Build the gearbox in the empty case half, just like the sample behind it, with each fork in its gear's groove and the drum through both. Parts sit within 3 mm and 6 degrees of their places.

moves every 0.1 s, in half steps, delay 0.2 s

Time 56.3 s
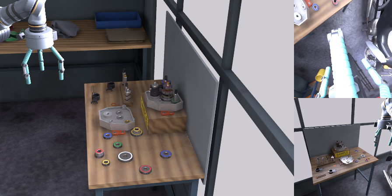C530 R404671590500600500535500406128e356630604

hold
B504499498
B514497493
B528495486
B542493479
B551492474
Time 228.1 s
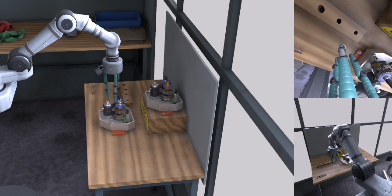C530 R463745684500600500599500490040e413641670

R500510500
R499504498
hold
hold
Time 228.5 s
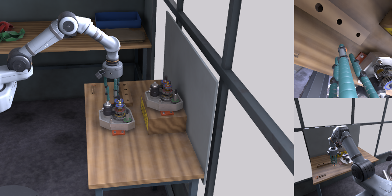C530 R463747684500600500600500490040e414642670

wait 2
R500510500
R502520499
R500526500
R500526500500502500500
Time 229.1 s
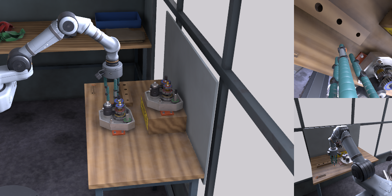C530 R463748684501600500600499490040e415643670

R500518500
R500510500
hold
R500504500
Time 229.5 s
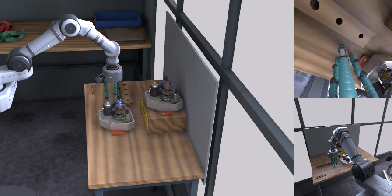C530 R463753684500600500599500489040e416645671

R500504500500500500478
hold
hold
hold
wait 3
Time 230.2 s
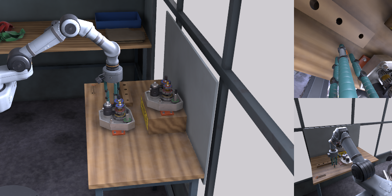C530 R463753684500600500599500489039e416645671

hold
hold
R501502502
R501498502
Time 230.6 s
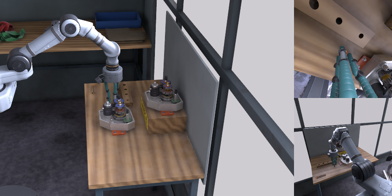C530 R463753683500600500599500489026e416645671

R501478502
R502450499
R500420494500502500500
R504402489500506500500
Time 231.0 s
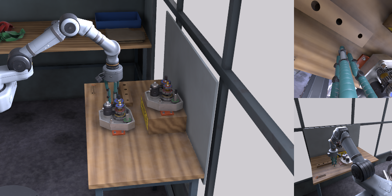C530 R463746683501600501599499489026e414643670

R506402474498516501500
R513414454498526501500
R517438440500532503500
R519458433501536502500
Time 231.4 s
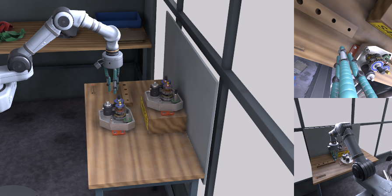C530 R465726676501600500597499475026e409635665

R519466433500538500500
R521468432500540500500
R519470433498538501500
R519472433498536501500
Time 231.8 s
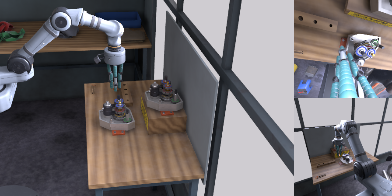C530 R469718662501600501586500449026e411634656

R517476443500532500500
R513484457500526500500
R508502472500516500500e508510491
R505518485500508500500
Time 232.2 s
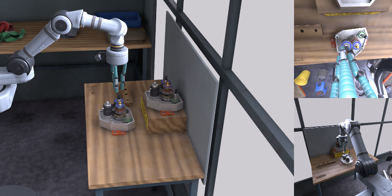C530 R472714651500600500574500432026e413635649

R502520496
R502512499
hold
R500502500
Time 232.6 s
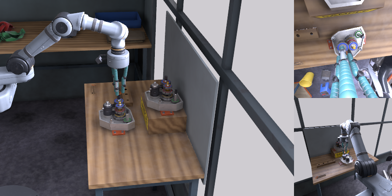C530 R473717649500600500571500430026e414637649

hold
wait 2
R500502500
R500508500499500498500
R500518500
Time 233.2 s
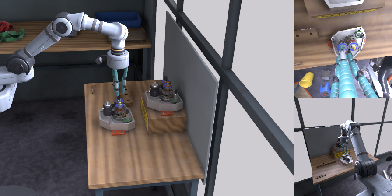C530 R473717649500600500571500430026e414637649

R498526501
R498530501
R500532500
R500526500
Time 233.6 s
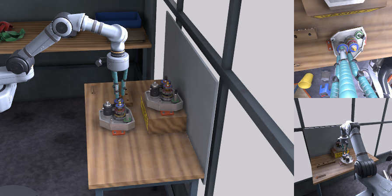C530 R473722649501600500571499430026e414637650

R501520502
R500512500
R500504500
hold
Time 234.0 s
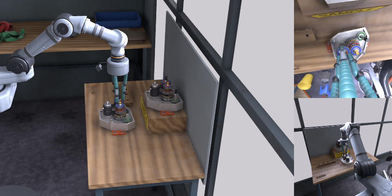C530 R473727649501600500571499430026e415638650

hold
R500500500500500500510
R500500500500500500508
hold
hold
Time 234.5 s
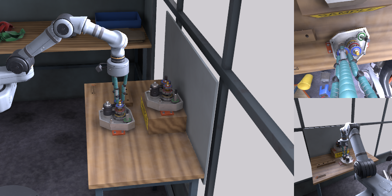C530 R473727649501600500571499430027e415638650

hold
hold
R500488500
R500466500
